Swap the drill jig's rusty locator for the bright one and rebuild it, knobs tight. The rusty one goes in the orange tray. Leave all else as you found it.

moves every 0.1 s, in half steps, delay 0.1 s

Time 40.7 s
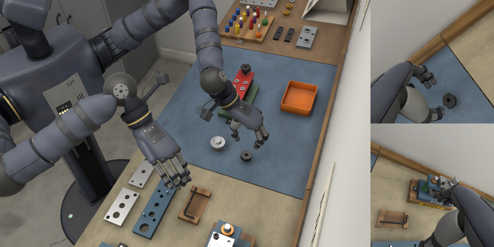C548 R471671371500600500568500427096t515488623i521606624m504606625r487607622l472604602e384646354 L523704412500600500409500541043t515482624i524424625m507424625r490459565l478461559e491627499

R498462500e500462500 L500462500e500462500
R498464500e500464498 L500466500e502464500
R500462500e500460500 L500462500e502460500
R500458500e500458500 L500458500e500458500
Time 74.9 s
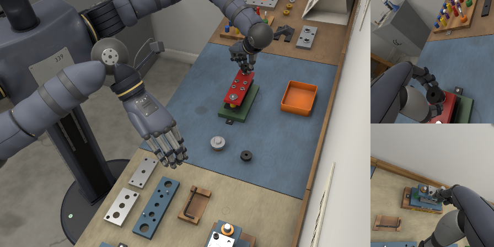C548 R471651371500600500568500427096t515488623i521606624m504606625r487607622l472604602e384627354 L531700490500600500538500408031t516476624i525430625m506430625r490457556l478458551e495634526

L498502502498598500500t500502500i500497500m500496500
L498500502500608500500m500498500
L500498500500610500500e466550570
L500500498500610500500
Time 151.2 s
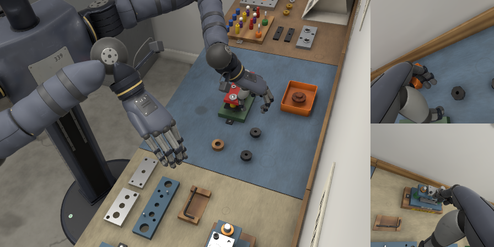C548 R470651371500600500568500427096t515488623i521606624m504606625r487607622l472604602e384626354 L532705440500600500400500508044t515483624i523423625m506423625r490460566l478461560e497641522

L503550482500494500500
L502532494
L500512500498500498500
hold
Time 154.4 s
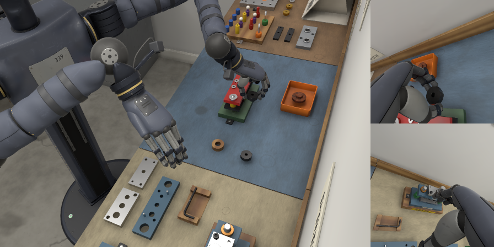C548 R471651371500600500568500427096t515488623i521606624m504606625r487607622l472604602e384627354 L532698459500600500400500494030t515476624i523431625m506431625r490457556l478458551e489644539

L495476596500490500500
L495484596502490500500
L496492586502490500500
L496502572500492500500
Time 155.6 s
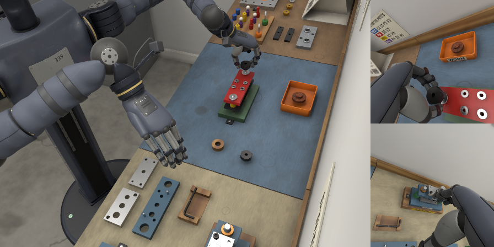C548 R470651371500600500568500427096t515488623i521606624m504606625r487607622l472604602e384627354 L530697489500600500402500483030t515476624i524431625m506431625r490457556l478458551e471650559

L502506500
L502510500
L500514500
hold
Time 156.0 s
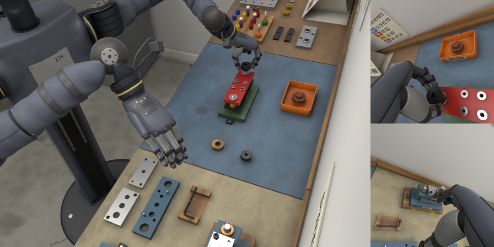C548 R470651371500600500568500427096t515488623i521606624m504606625r487607622l472604602e384627354 L531699490500600500402500483030t515476624i524431625m506431625r490457556l478458551e471650559

hold
hold
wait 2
L500500498500546500500e469516522
L498500498500590502500t502480495i499510498
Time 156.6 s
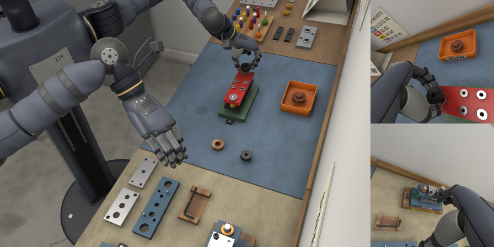C548 R471651371500600500568500427096t515488623i521606624m504606625r487607622l472604602e384627354 L531700490500600500400500497030t514477624i524431625m506431625r490457556l478458551e469651561

L498500500500596500500t503480495i499509498m500508497e448494537
L498500500498588498500t503481495
L498500498500584500500t502482495
L498500498500582500500
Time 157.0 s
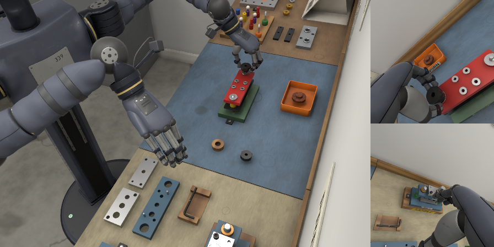C548 R470651372500600500568500427096t515488623i521606624m504606625r487607622l472604602e384626354 L531700490500600500416500554030t515476624i524431625m506431625r490457556l478458551e461650566

L498500498500582500500
L498500498500584500500t502480495i498510498
L498500498500588500500t502479494i498511497m500509497e535508476
L498500498500594500500t502478494
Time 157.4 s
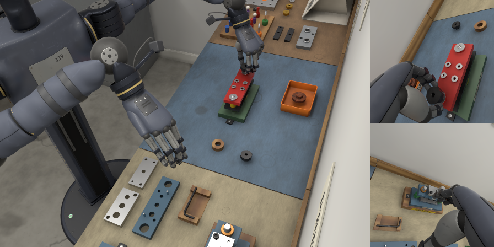C548 R470651371500600500568500427096t515488623i521606624m504606625r487607622l472604602e384627354 L531700490500600501464499593030t515476624i524431625m506431625r490457556l478458551e464650565

L498500498500602500500
L498500498500608500500
L498500498500610500500
L498500498500610500500
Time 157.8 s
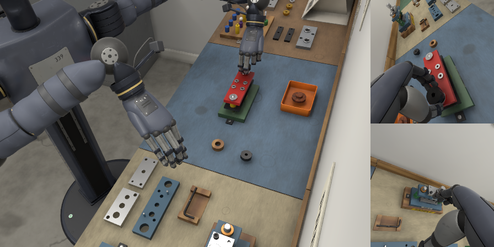C548 R471651371500600500568500427096t515488623i521606624m504606625r487607622l472604602e384626354 L531700490500600500541500591030t516476624i524431625m506432625r490457556l478458551e476648555

L498500498500608500500
L498500498502594500500t500487497i499506499m500505499
L498500500502558500500t500498500i500501500m500501500
L498500500502506500500t499501500i500499500m500499500
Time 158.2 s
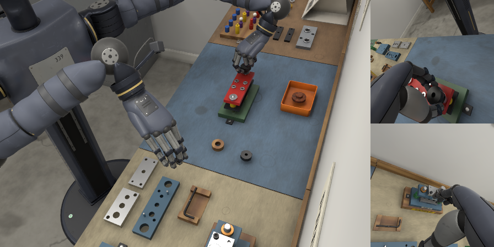C548 R471651371500600500568500427096t515488623i521606624m504606625r487607622l472604602e384626354 L531700489500600500591500541031t517477624i524431625m506432625r490457556l478458551e489645539

L498500500502448500500t499502500i500498500m500497500
L498500502500408500500t499502500i500496500m500496500
L498500504500392500500i500497500
Re500498500 L498500502500390500500t501501500e430520581
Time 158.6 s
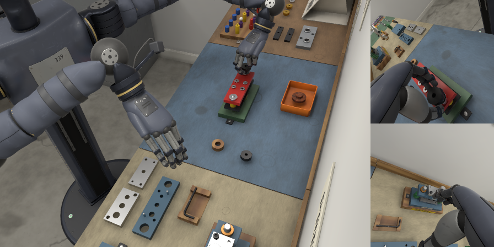C548 R471651371500600500568500427096t515488623i521606624m504606625r487607622l472604602e384626354 L531700489500600500565500576037t516480625i524427625m506428625r490457556l478458551e486646544

L498500500500390498500t500501500m500499500r500501502l500501501
L498500498498392498500m500499500r500502506l501502505
L500498500498398498500t499500500i500499500m500499500r500501505l500501504
L500498500500404500500m500499500r500501503l500501503
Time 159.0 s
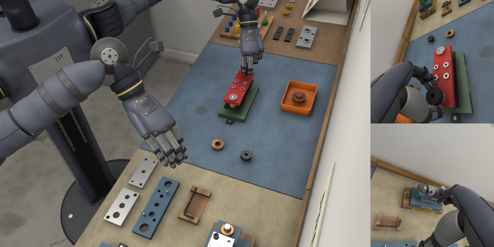C548 R470651371500600500568500427096t515488623i521606624m504606625r487607622l472604602e384626354 L530700490500600501489499599039t516481625i524427625m506427625r490459560l479460554e470650560

L500498500500412500500r500500502l500500502e459500528
L500498500498416498500r500500502
L498500498498418498500r500500502
L498500498500420500500r500500502l500500502e500496500
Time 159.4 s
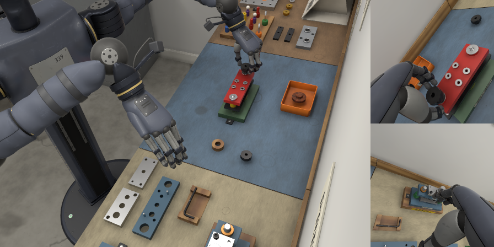C548 R470651371500600500568500427096t515488623i521606624m504606625r487607622l472604602e384626354 L530700490500600500424500565040t515481625i524426625m506426625r490459563l478460556e461649567

L500500500500420500500r500500502e515508489
L502498500500414500500r500500502
L502498500500406500500l501500501
L502502498500400500500r500501501l501500501
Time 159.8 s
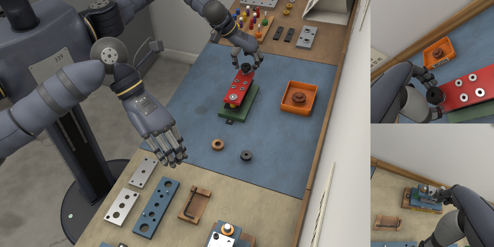C548 R470651371500600500568500427096t515488623i521606624m504606625r487607622l472604602e384626354 L530700490500600500401500515040t515481625i524426625m506426625r490459565l478460558e464649565

L502500498500394500500r500501501
L500500500502392500500l500501501
L500500500502390502500
L500500500502400502500t500494500i500505500m500505500
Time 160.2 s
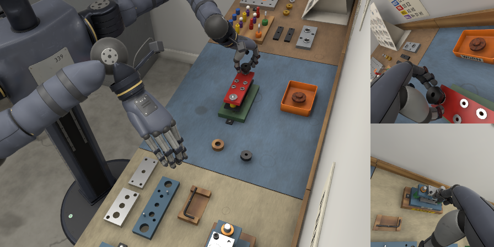C548 R470651371500600500568500427096t515488623i521606624m504606625r487607622l472604602e384626354 L531700490501600499427500432040t515481625i524426625m506426625r490460566l479461559e483646548

L498502500502420502500
Re500500500 L498500500502434502500i500505500m500505500e530488453
L498500500500440502500t501495499i499502499m500502499e524480457
Re500498500 L500498500500456500500t502481495i499508498m499509497r500499498l501499498e515478471
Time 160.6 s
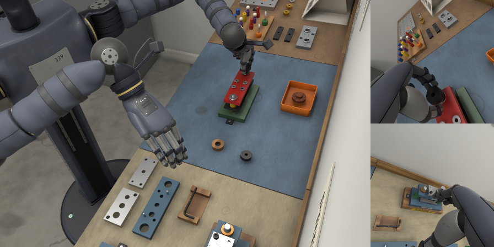C548 R471651371500600500568500427096t515488623i521606624m504606625r487607622l472604602e384626354 L531700490500600500473500404033t515477625i524429625m506429626r490460566l478461560e490644537

L500500500500478500500t503474492i498512497m499512495r500500497
L498498500500526500500t503479494i499509498m500510497l501499497
L498498502500578500500t503479494i499511498m500511496r500500497
L498498502500604500500t502480495i499511498r500500497l500500498
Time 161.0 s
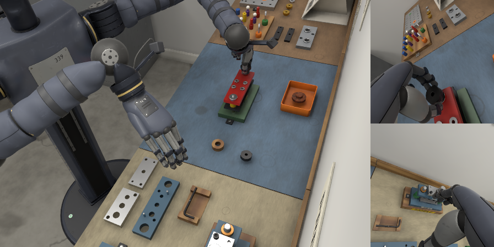C548 R471651371500600500568500427096t515488623i521606624m504606625r487607622l472604602e384626354 L531700489500600500465500406030t516475624i524430625m506429625r490460563l479460557e490643537

L500498500500608500500t501479494r500500497l500500498
L500500500500608500500r500500497l500500498e428532579
L500500500500608500500t501478493r500500497l500499498
L500500500500606500500t501478494l500499498e421540568
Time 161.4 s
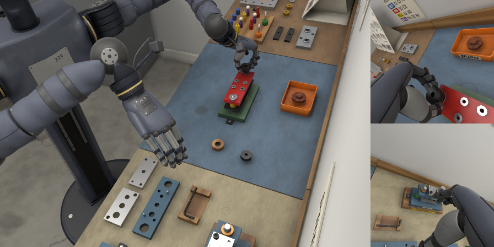C548 R470651371500600500568500427096t515488623i521606624m504606625r487607622l472604602e384626354 L530700490499600500408500462030t516475624i524430625m506430625r490460560l479460554e478648553

L500500500500606500500t501484496i499508498m500508498r500499497l500499498
L500500500498598500500t500485496i499507498l500499498e440504543
L500500500498590500500t501484496i499508498e461478528
L500500498500584498500t501483495m500509497r499499499l500499499
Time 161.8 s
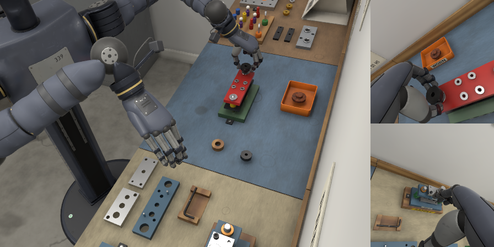C548 R470651371500600500568500427096t515488623i521606624m504606625r487607622l472604602e384626354 L530700490499600500407499537031t515476624i524430625m506430625r491459557l478459552e463653565

L500498498500582498500t501482495
L500498498498582500500i499509498r499498499
L500500498500584500500t500485497i499507499m500507498
L498500498500586500500
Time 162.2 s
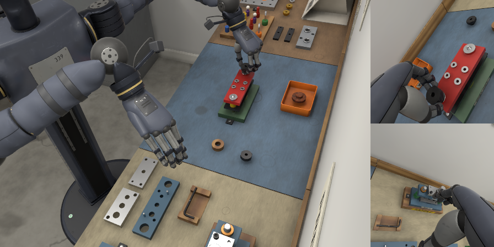C548 R470651371500600500568500427096t515488623i521606624m504606625r487607622l472604602e384626354 L531700490500600500446500584030t516476624i524431625m506430625r490458556l478458551e461651566

L498500498500590500500t500482495i499508498m500508497e546502468
L500500498500600500500t500485496i499506498m500507498
L500500498500608500500t501486497m500506498
L498500498500610500500t501484496m500507498
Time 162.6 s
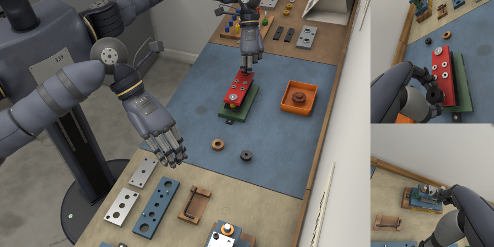C548 R470651371500600500568500427096t515488623i521606624m504606625r487607622l472604602e384626354 L531700490500600500525500597031t515476624i524430625m506430625r490457556l478458551e475649556

L498500498502610500500t501480495i499509498m500509497
L498500498502610500500t501478494i499510498m500510497
L498498498502602502500t500483496i499508499m500508498e554480421
L498498498502570502500t500494499i500502499m500502499
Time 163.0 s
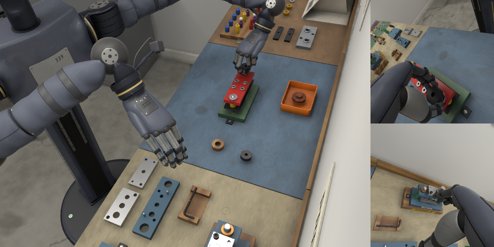C548 R471651371500600500568500427096t515488623i521606624m504606625r487607622l472604602e384626354 L531700490500600499587500549030t516476624i524431625m506430625r490457556l478458551e489645539

L496498498502534500500t500501500i500499500m500499500
Lt499502500i500498500m500497500
L498500500t499503500i500496500m500496500
hold
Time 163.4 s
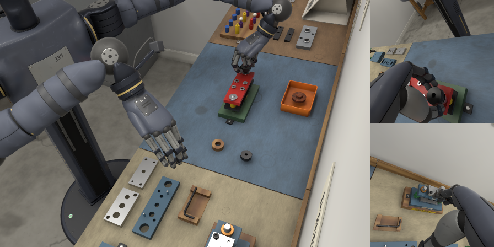C548 R470651371500600500568500427096t515488623i521606624m504606625r487607622l472604602e384626354 L531700490500600499593500536035t517479625i524429625m507429625r490457556l478458551e491644537

Li500499500
L498500500500492500500
L498500502500454500500i499500500r500501502l500500502
L500500502500414500500l500500503
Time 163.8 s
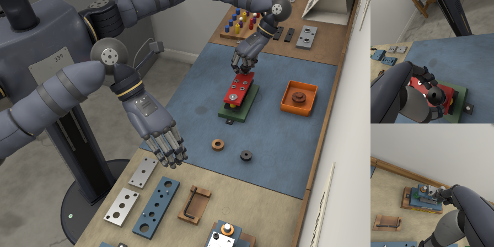C548 R471651371500600500568500427096t515488623i521606624m504606625r487607622l472604602e384626354 L531700489500600500591500542039t516481625i524427625m507426625r490457556l478458551e490644537

L498498502500396500500t499500500i500499500
L498498502500392500500r501503504l500501503e434522579
L498500502500390500500r500501506
L500498500500390500500r500501505l501503504e425526566
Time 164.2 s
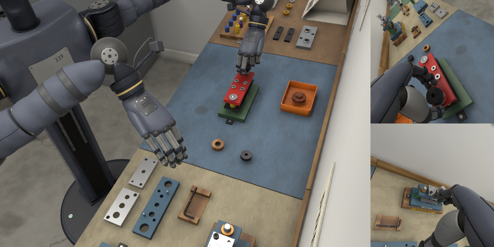C548 R470651371500600500568500427096t515488623i521606624m504606625r487607622l472604602e384626354 L531700490500600501534499594040t515481625i524426625m507426625r490460560l478458555e479647552

L500498498498396498500r500499503
L498500498498404498500r500500502l501501503
L498500500498410500500r500500502e452504532
L498498500498416500500r500500502
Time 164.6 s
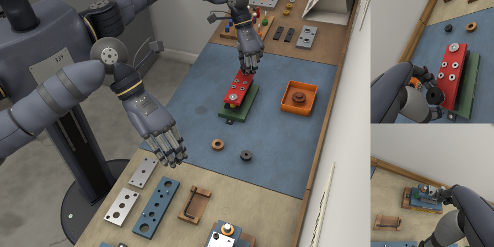C548 R470651371500600500568500427096t515488623i521606624m504606625r487607622l472604602e384626354 L530700490500600501459499591040t515481625i524426625m507426625r490460564l479461558e465651564

L500498498500418500500l500500501
L498502500502420500500e498496500
L500500498500420500500
L502498500498416498500e523502485
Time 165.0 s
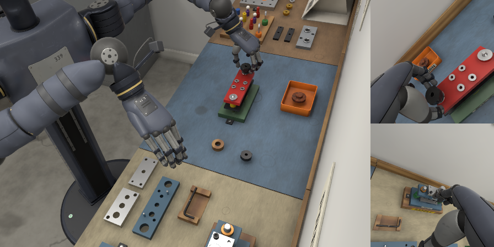C548 R470651371500600500568500427096t515488623i521606624m504606625r487607622l472604602e384626354 L530700489499600500410499544040t515481625i524426625m507426625r490460566l478461560e462650566

L502500500500408500500
L502500500500402500500
L502500498500396500500
L500500498502392500500
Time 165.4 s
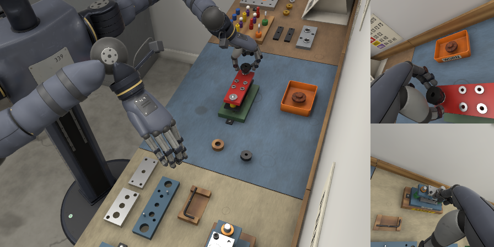C548 R470651371500600500568500427096t515488623i521606624m504606625r487607622l472604602e384626354 L530700490500600499404500473040t515481625i524426625m507426625r490460566l478461560e473648557

L500500500502390502500
L500500500502396502500t500494500i500505500m500505500
L498500500502414502500
Re500500500 L498500500502430502500t500494500m500505500e535488450
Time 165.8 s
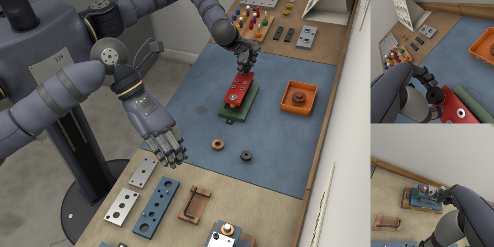C548 R471651371500600500568500427096t515488623i521606624m504606625r487607622l472604602e384626354 L531700489501600500443500418035t515478625i524428625m507428625r490460566l478461560e485646545

L498500500500438502500t501492498m500504498
Re500500500 L498498500500450500500t502480494i499509498m499510496r500500497l501500498e520482467
L498498500502470500500t503471489i498514496m499514494
L500498500500510500500t502474491i498513496m499513495r500500497l501500497
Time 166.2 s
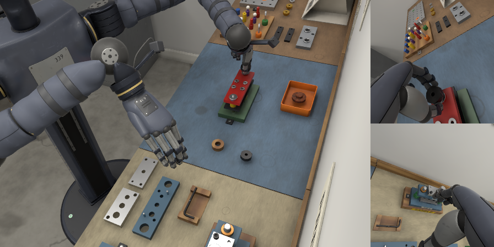C548 R471651371500600500568500427096t515488623i521606624m504606625r487607622l472604602e384626354 L531700489500600500481500402030t515475624i524430625m506429625r490460565l479461559e491643536

L498498502500564500500t502474492i498513497m500514496r500500497
L498498502500598500500t502475492r500500497l500500498
L498498502500608500500t502475492r500500497l500500498
L500498500500608500500t501477493i499511497m499512496r500500497l500500498
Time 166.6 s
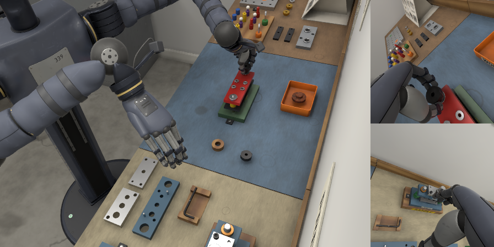C548 R470651371500600500568500427096t515488623i521606624m504606625r487607622l472604602e384626354 L530700490500600500428500431030t516475624i524431625m507430625r490460561l479461555e483646547

L500500500500608500500t500480495i499509498m499510497l500499498e422536578
L500498500500608500500t500483496i499508498m500509497r500499497l500499498
L500498500498608500500t500484496i499507498m500508497l500499498
L498500500498602500500t500486497i499506499m500507498l500499498
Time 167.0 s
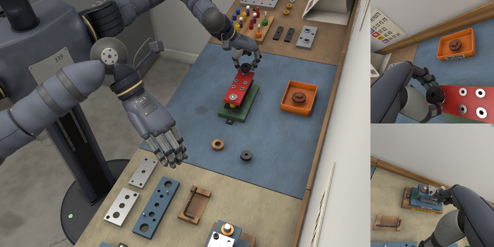C548 R470651371500600500568500427096t515488623i521606624m504606625r487607622l472604602e384626354 L530700490499600501400499495030t515476624i524431625m506430625r490459558l479460553e471652559

L498500500498594500500t500487497m500506498r499499499e454486532
L498500500498588500500t500486497m500507498l500499499e475460519
L500500500498584500500r500499499
L500498498498580498500r500498499
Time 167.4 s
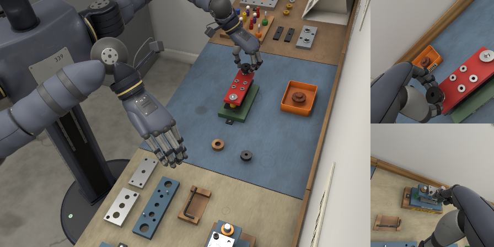C548 R470651371500600500568500427096t515488623i521606624m504606625r487607622l472604602e384626354 L530700490499600500421499561031t515475624i524430625m506429625r490458557l478458551e461649566

L500500498500578498500
L500500498500582500500
L500500498500586500500
L500500498500594500500t500487497i499505499m500506498
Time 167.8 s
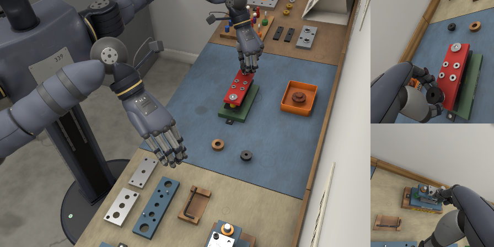C548 R470651371500600500568500427096t515488623i521606624m504606625r487607622l472604602e384626354 L530700490500600500470500595031t515476625i524431625m506430625r490457556l478458551e464648564

L500500498500604500500
L500500498500608500500t499488497
L498500498500610500500
L498500498502610500500
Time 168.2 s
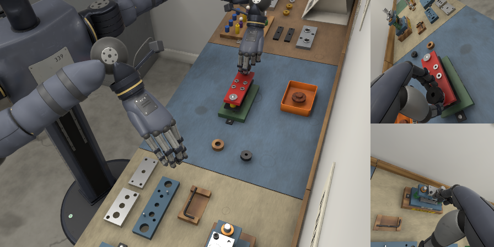C548 R470651371500600500568500427096t515488623i521606624m504606625r487607622l472604602e384626354 L531700490500600500546500589031t516476625i523431625m506430625r490457556l478458551e478647554

L498500498502610500500t499486496
Re500500500 L498498498502584502500t499493498i500503499m500503499e543488436
L498498498502544502500t500501500i500499500m500499500
L498498498502490500500t500501500i500498500m500498500
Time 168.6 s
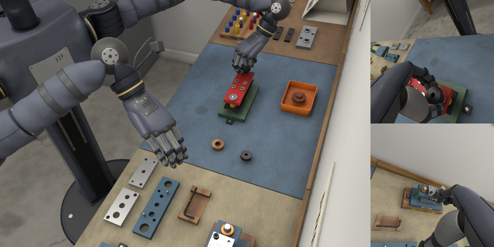C548 R471651371500600500568500427096t515488623i521606624m504606625r487607622l472604602e384626354 L531700490500600499592501540032t516477624i523431625m506430625r490457556l478458551e490645538

L498500500502434498500t499503500i500497500m500497500
L498500502502402500500t499503500i500496500m500496500
L498500504502392500500
L498500502500390500500
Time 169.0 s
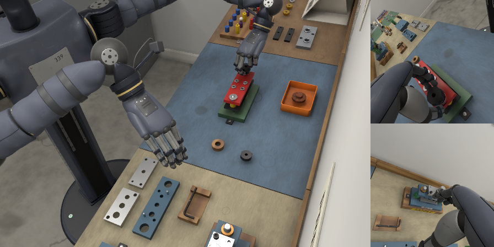C548 R470651371500600500568500427096t515488623i521606624m504606625r487607622l472604602e384626354 L531700489500600500560500580039t516481624i523427625m506426625r490457556l478458551e485646546

L498500500500390500500r500502503l501502502e424518570
L498498500500394500500t499500500r500501503l500501503
L498498500498402498500r500502507l501502506
L498500500500410498500r500500504
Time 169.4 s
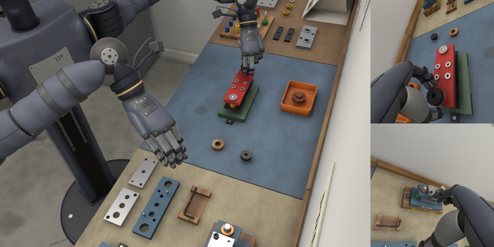C548 R470651371500600500568500427096t515488623i521606624m504606625r487607622l472604602e384626354 L531700490499600501483499599041t515481625i523426625m506425625r490458559l478460553e470649560

L498500500500418500500r500500502l500500503
L498500500498424500500r500500502l500500502
L498500498500424500500t500499500
L500500498500424500500r500500502
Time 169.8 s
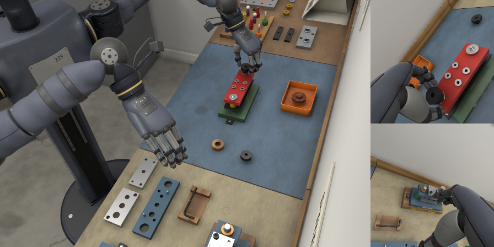C548 R470651371500600500568500427096t515488623i521606624m504606625r487607622l472604602e384626354 L530700490500600500429500571041t515481625i523426625m506425625r490459563l478460558e461647566

L500500498500424500500r500500502l500500501
L500498500500416500500
L502500500500408500500r500501501
L502500500500402500500r500501501
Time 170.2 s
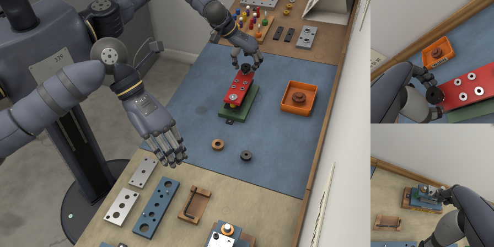C548 R470651371500600500568500427096t515488623i521606624m504606625r487607622l472604602e384626354 L530700490499600500401499517040t515481625i523426625m506425625r490459565l478461559e464645565

L502500500500394500500
L500500498502390500500
L500500500502390500500
L500500500502402500500t500495500i500505500m500505500
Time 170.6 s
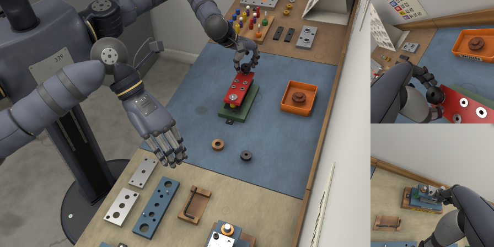C548 R470651371500600500568500427096t515488623i521606624m504606625r487607622l472604602e384626354 L530700489500600499419500441040t515481625i523426625m506425625r490460566l478460559e479646552

L500500500502430502500
L498500500502452502500t500495500i500505500m500505500
Re500500500 L498500502500460502500t500496499i500502499m500502499e519494471
Re500500500 L498500500500462502500t502482495i499508498m500508497r500500498l501500499e517482473
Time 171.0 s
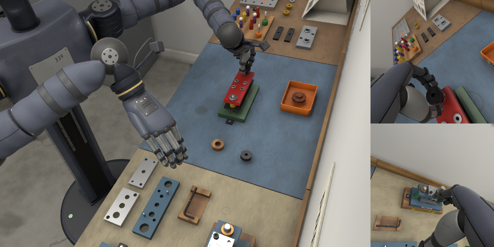C548 R471651371500600500568500427096t515488623i521606624m504606625r487607622l472604602e384626354 L531700490501600500458500409033t515477625i524430626m506429626r490460566l478460559e488647541

Re500500500 L498500498500462500500t503470490i498514496m499513495r500500497l501500497e515474475
L498498500500472500500t504470489i498515496m499514495
Lt504471490i498517496m500515495r500500497
Lt504472490r500500497l501500498
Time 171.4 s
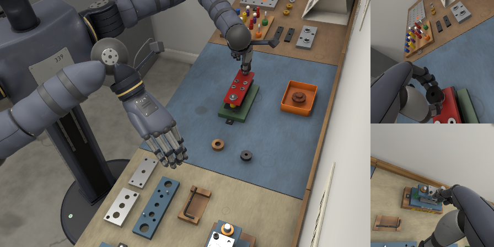C548 R471651371500600500568500427096t515488623i521606624m504606625r487607622l472604602e384626354 L531700489500600500480500402029t515474624i524430625m506430625r490460563l479460556e491643536

Lt503474491i498515496m500513495l501499498
Lt502477493i498512497m500511497r500500497l500499498
Lt502481494i498510497m500509497l500500498
L500498500500514500500t501486496i498508498m500506498r500499497l500500498
L500500500500554500500t501488497i498507498m500506498l500499498
